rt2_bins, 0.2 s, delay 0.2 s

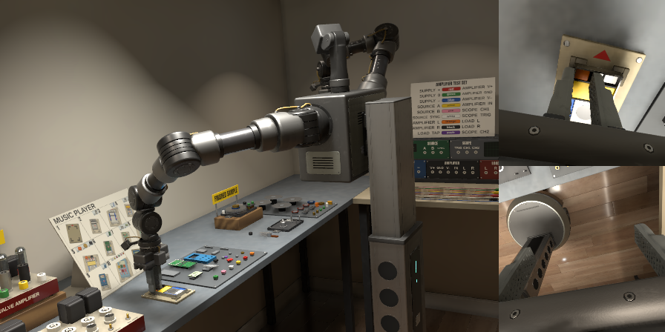R 305 -465 436, 0 0 -100, 0 -100 0, 110. L 467 542 25, 0 0 -100, 4 -100 0, 18. Base. Camera -643 1603 623, 55 -82 -16, -83 -55 -9

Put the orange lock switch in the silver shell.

0 128 128 128 128 128 128 0 128 122 138 128 128 128 212 128 128 128
